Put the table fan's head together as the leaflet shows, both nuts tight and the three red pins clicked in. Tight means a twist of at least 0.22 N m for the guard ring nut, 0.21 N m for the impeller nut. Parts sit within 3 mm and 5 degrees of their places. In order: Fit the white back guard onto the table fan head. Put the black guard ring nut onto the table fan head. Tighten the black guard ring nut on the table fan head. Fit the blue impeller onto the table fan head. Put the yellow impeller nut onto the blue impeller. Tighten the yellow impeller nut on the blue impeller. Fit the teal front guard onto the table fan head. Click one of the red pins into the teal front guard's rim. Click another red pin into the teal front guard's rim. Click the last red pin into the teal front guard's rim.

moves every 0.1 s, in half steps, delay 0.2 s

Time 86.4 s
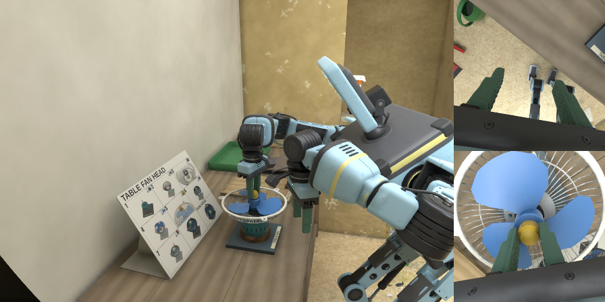C520 R516633500500600500421500439027e546590570 L543621436500600500488500599066e592591381

R499500502500618500500e504488502
R499500502500618500500
R500500500500616500500e506484501
R500500500499616502500
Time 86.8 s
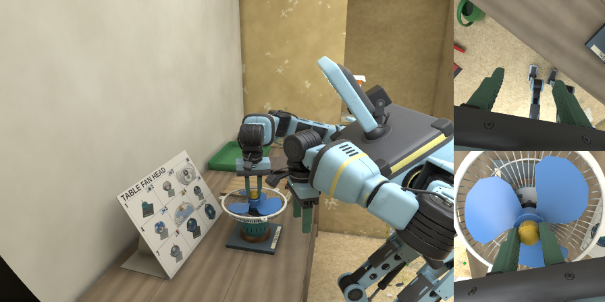C520 R516633500500600500403500523027e547587570 L543621436500600500488500599066e592590381

R502500501499616502500
R501500503500616500500e506482501
R501502503500616500500
R502502501500618500500
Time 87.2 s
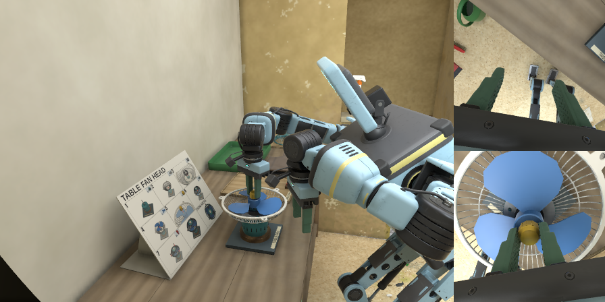C520 R516633500500600500456500590027e548584570 L543621436500600500488500599066e592591381

R502502501500618500500e506482496
R502502501500616500500
R502502501500616500500e508480497
R502502501500616500500
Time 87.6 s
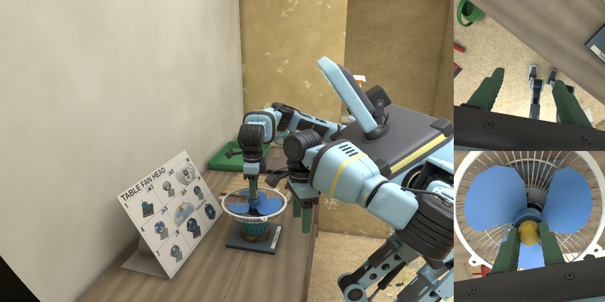C520 R516633500500600500542500591027e549580570 L543621436500600500488500599066e592590381

R502502501500616500500e509480495
R502502501500616500500
R502502501500602500500
R500502500500558500500
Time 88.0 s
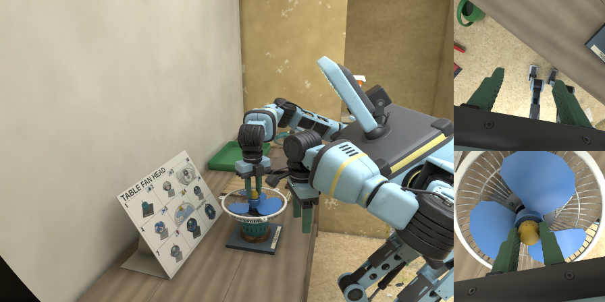C520 R516633500500600500597500525027e551576569 L543621436500600500488500599066e592590381

R500502500500518500500
hold
hold
R500502500500500500515
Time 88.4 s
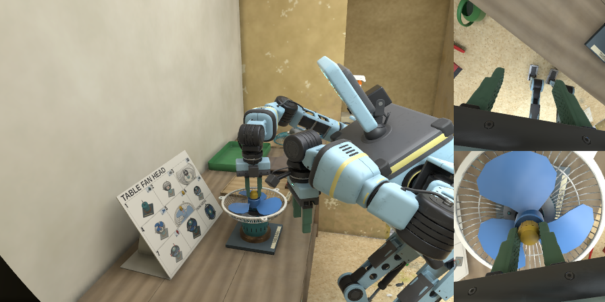C520 R516633500500600500600500499027e552575568 L543621436500600500488500599066e592590381

R500502500500500500509
hold
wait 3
R500500500500484500500e503496499
R500498500500440500500
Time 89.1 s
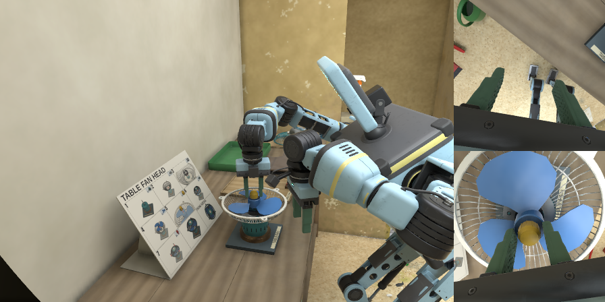C520 R516633500500600500600500499036e552575568 L543621436500600500488500599066e592590381

R500498500500400500500
R499500502500384500500e491518505
R500500500500382500500
R501500498500384500500
